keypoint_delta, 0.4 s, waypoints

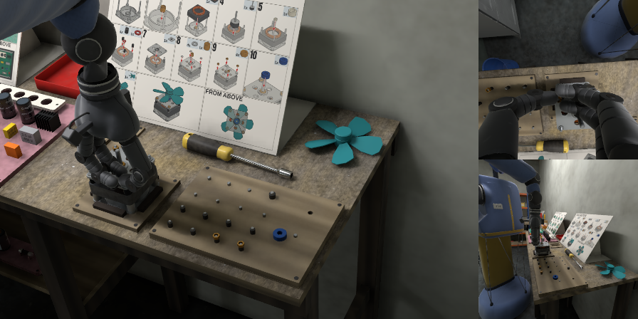R -245 700 850, -1 100 -1, -82 0 58, 0, tips 0 -12 159, 15 5 157, -15 13 161. Camera 766, -5 62 79, 100 7 0

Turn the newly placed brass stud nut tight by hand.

R504500499508500507493500494t500499500i500502500m500502500
